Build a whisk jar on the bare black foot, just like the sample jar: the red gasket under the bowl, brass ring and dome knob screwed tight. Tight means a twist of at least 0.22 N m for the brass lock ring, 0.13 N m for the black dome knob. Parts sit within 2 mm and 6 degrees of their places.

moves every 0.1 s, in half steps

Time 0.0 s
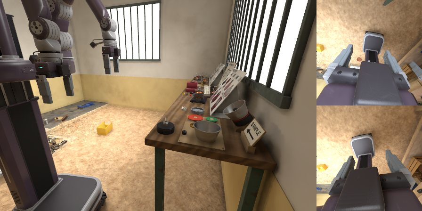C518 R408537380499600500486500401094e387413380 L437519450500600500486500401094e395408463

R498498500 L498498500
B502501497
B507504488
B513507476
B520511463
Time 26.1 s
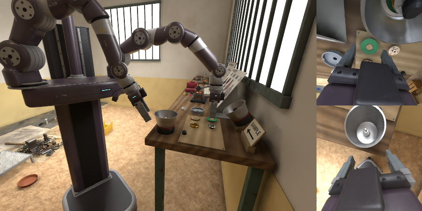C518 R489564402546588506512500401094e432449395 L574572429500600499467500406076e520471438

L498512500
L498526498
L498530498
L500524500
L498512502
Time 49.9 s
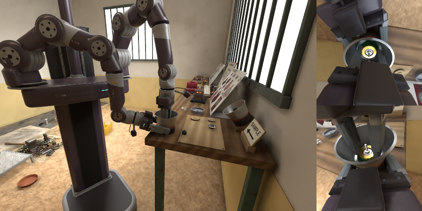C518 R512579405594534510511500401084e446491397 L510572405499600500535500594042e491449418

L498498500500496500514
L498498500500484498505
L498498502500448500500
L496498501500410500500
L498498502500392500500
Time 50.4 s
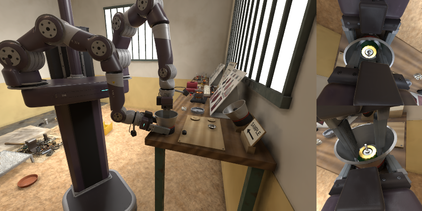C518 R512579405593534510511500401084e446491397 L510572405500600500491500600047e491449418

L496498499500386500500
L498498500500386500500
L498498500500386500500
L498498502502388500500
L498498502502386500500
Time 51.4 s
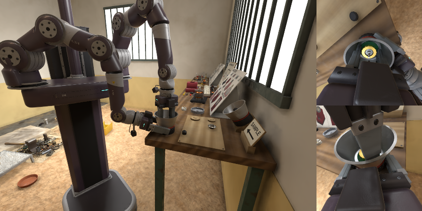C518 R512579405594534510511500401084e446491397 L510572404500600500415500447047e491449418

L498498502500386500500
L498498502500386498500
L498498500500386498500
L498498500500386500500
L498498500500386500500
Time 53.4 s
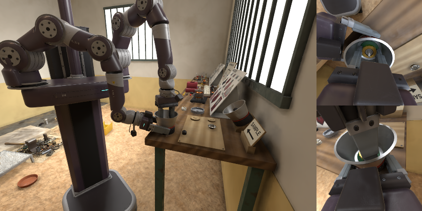C518 R512579405593534510511500401084e446491397 L510572405500600500597500525041e491449418

L498498500500614500500
L498498500500614500500
L498498502500612500500
L498498500500614500500
L498498500500614500500
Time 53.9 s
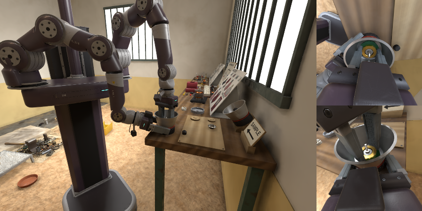C518 R512579405594534510511500401084e446491397 L510572405500600500572500430041e491449418

L498498500500614500500
L498498500500612500500
L498498500500614500500
L498498500500614500500
L498498500500612500500
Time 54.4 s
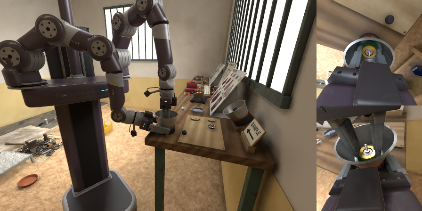C518 R512579405594534510511500401084e446491397 L510572405500600500488500401041e491449418

L498498500500614500500
L498498500500614500500
L498498500500614500500
L498498500500612500500
L498498500500614500500
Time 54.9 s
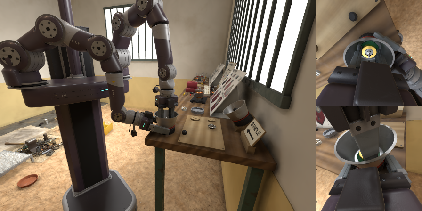C518 R512579404594534510511500401084e446491397 L510572405500600500405500468041e491449418

L498498500500614500500
L498498500500614500500
L498498500500614500500
L498498500500612500500
L496498499500612500500
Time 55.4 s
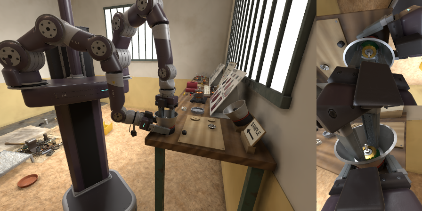C518 R512579404594534510511500401084e446491397 L510572405500600500423500564041e491449418

L496498499500612500500
L496498499500614500500
L498498500500614500500
L498498500500614500500
L498498502500606500500
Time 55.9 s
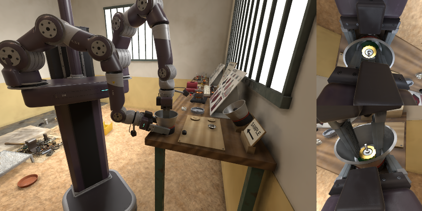C518 R512579404594534510511500401084e446491397 L510572404500600500514500599041e491449418

L498498502500568500500
L498498502500526500500
hold
hold
L498498500500496500515
L496498499500486500506
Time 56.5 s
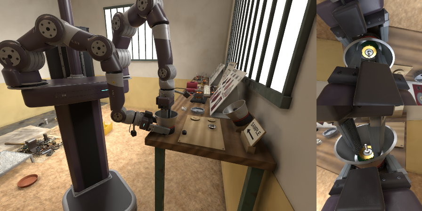C518 R512579405594534510511500401084e446491397 L510572405500600500533500594049e491449418

L496498499500450500500
L498498500500412500500
L498498502500394500500
L498498502500390500500
L498498500500388500500
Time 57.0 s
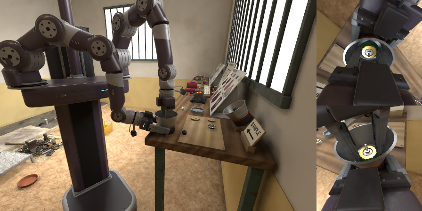C518 R512579405593534510511500401084e446491397 L510572405500600500462500593047e491449418

L498498500500390500500
L498498500500390500500
L498498500500388500500
L496498499500390500500
L496498501500390500500
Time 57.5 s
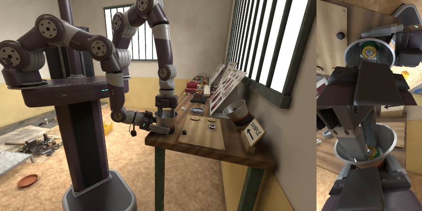C518 R512579405594534510511500401084e446491397 L510572404500600499402500518047e491449418

L498498502500390500500
L498498500500388500500
L498498500500388500500
L498498500500390500500
L498498500500388500500
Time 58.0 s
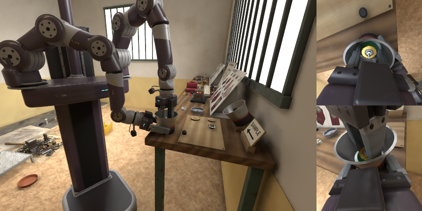C518 R512579405593534510511500401084e446491397 L510572405500600500432500427047e491449418

L498498500500390500500
L498496500500390500500
L498498500500398500483
L498498500500438500500
L498500500500480500500
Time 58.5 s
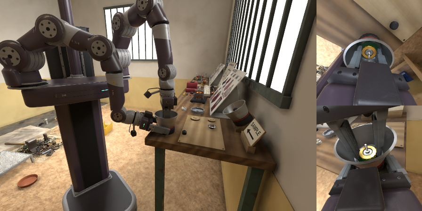C518 R512579404593534510511500401084e446491397 L510572405500600500511500401042e491449418

hold
hold
L498500500500538500500
L498500500500576500500
L498500500500592500500
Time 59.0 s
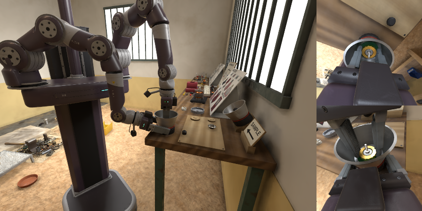C518 R512579404593534510511500401084e446491397 L510572405500600500486500401042e491449418

L498500500500592500500
L498500502500592500500
L498500502500592500500
L498500502500594500500
L498498502500594500500
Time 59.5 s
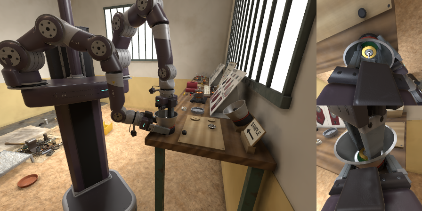C518 R512579405593534510511500401084e446491397 L510572404500600500418500443042e491449418

L498498502500592500500
L498498502500592500500
L498498500500592500500
L498498500500592500500
L498498500500592500500
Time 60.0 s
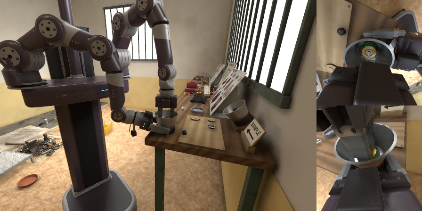C518 R512579405593534510511500401084e446491397 L510572405500600500402500522042e491449418

L498498500500590500500
L498498500500590500500
L498498500500592500500
L498498500500592500500
L498498500500584500500
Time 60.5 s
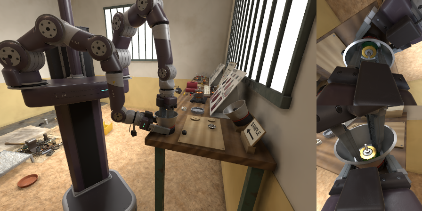C518 R512579405593534510511500401084e446491397 L510572405500600500450500587042e491449418

L498498500500554500500
hold
hold
L498498500500500500500
hold
hold
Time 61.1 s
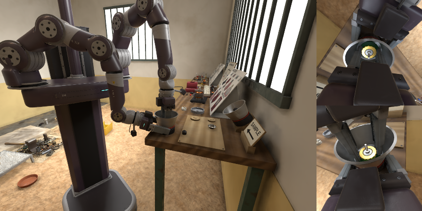C518 R512579405593534510511500401084e446491397 L510572405500600500472500596042e491449418

L498498500500496500514
L498498500500486500505
L498498502500450500500
L498498502500414500500
L498498502500396500500
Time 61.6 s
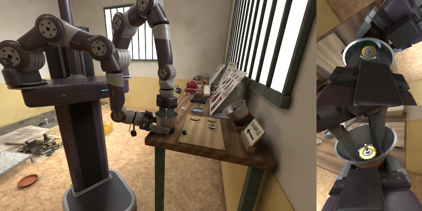C518 R512579405593534510511500401084e446491397 L510572405500600500442500582047e491449418

L498498500500394500500
L498498500500392500500
L496498499500392500500
L496498501500392500500
L498498500500392500500
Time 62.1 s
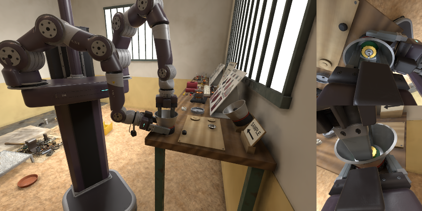C518 R512579405594534510511500401084e446491397 L510572405500600500401500489047e491449418

L498498500500394500500
L498498500500400500483
L498498502500438500500
L498498500500482500500
hold
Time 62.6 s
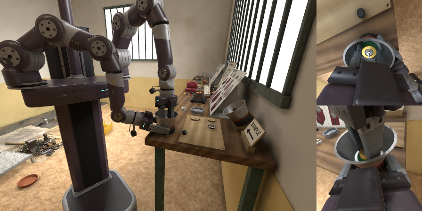C518 R512579405593534510511500401084e446491397 L510572404500600500421500439041e491449418

hold
hold
hold
L498498502500536500500
L498498502500572500500
L498498502500588500500
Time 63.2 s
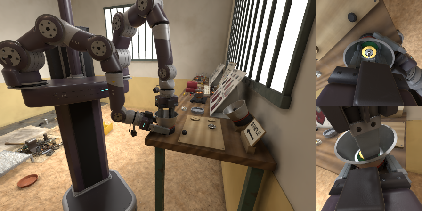C518 R512579405593534510511500401084e446491397 L510572404500600500405500468041e491449418

L498498500500590500500
L498498500500590500500
L498498500500590500500
L498498500500588500500
L498498500500590500500
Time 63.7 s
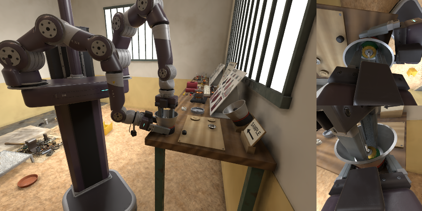C518 R512579405593534510511500401084e446491397 L510572404500600500411500546041e491449418

L498498502500590500500
L498498502500590500500
L498498502500592500500
R498498500500500500500 L498498500500500500500
hold
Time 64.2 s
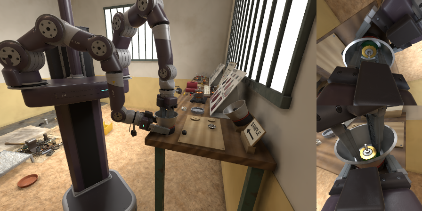C518 R512579404593534509510500401084e446491398 L510572405499600500437500578042e491449418

R498498500
hold
hold
L498498500500500500514
L498498500500500500506
hold
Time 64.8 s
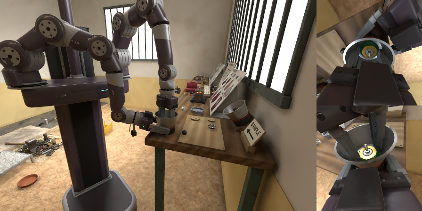C518 R512579404594534509510500400084e446491398 L510572404499600500436500577047e491449418

L496498501
hold
L498480502
L500454500
L518434501500488498500
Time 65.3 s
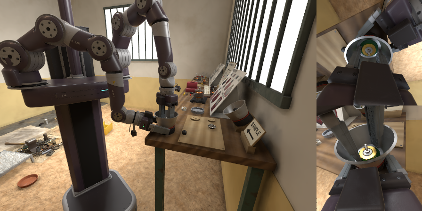C518 R512579404594534509510500400084e446491398 L510568405499600500436500577047e489446420

L544428502500470500500
L572442506500442500500
L595470506502416500505
L606490508502398500500
L609498506500394498500
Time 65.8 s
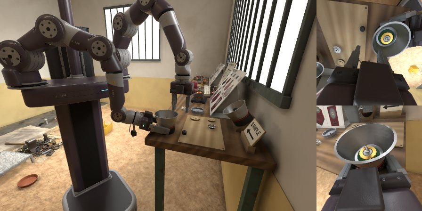C518 R512579404594534509510500400084e446491398 L529557406499600500405499531052e493444425

L609498506500392498500
L606498508500392498500
L606502508500390498500
L604510508502392498500
L588532507502394498500
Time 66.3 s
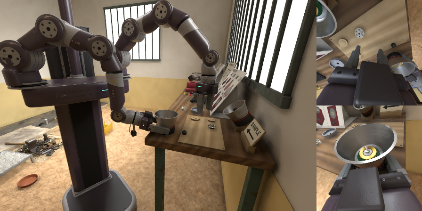C518 R512579404594534509510500400084e446491398 L557558407499600500421499439052e508457426

L562562504501396496500
L534572502501420496500
L514562501498456498500
L502538500498484498500
L496516501
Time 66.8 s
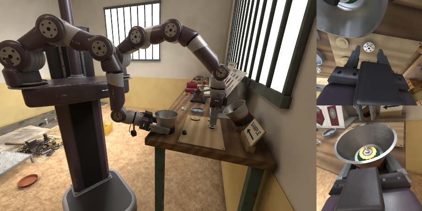C518 R512579404594534509510500400084e446491398 L567572407499600500466500406052e516472426

L496502499
hold
hold
hold
L498510502
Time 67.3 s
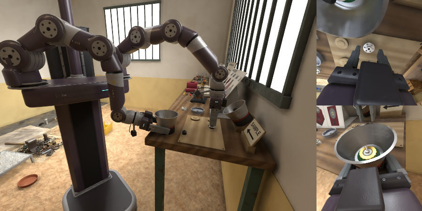C518 R512579404594534509510500400084e446491398 L567573407500600500466500406052e516472426

L500522502
L500526502
L498520502500498498500
L496512501
L496504499
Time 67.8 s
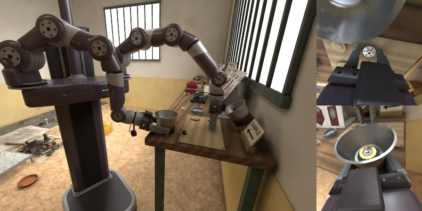C518 R512579404594534509510500400084e446491398 L567579408500600500467500405052e517476425

hold
hold
L498498500500500500460
L498498502500500500460
L498498502500500500463
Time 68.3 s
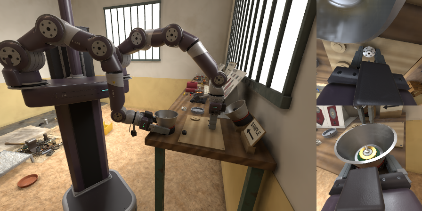C518 R512579404594534509510500400084e446491398 L567579408500600500467500405037e518476425

hold
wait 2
L498474500
L496448499
L492420499
L482410499
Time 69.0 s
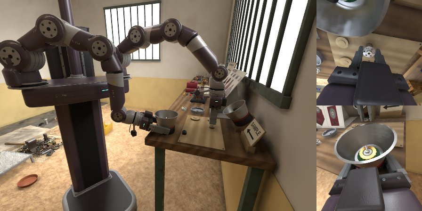C518 R512579404594534509510500400084e446491398 L566570408500600500467500405037e515469426

L456418498
L427440496
L405466494
L396484492
L394494492
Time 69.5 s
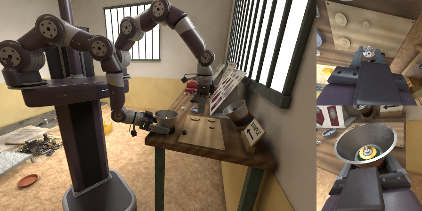C518 R512579404594534509510500400084e446491398 L548557407501600500467500405037e503451426

L394498492
L392498492
L394500492
L396504492
L403512494
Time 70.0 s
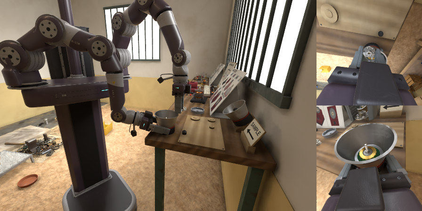C518 R512579404594534509510500400084e446491398 L522558405501600500467501405037e489442424

L430522495
L456528498
L480520498
hold
hold
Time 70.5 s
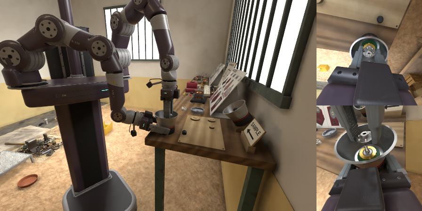C518 R512579404594534509510500400084e446491398 L512563404500600500468500405037e487443422

hold
L494498501
L489500502
L487502502
L487504502
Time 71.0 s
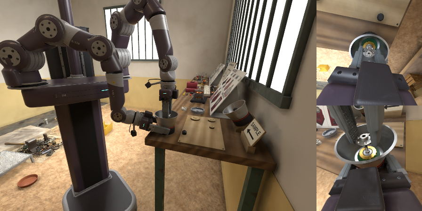C518 R512579404594534509510500400084e446491398 L510563404500600500467500405037e486443421

L490504500
L492506500
L494508501
L496510501
L498510500
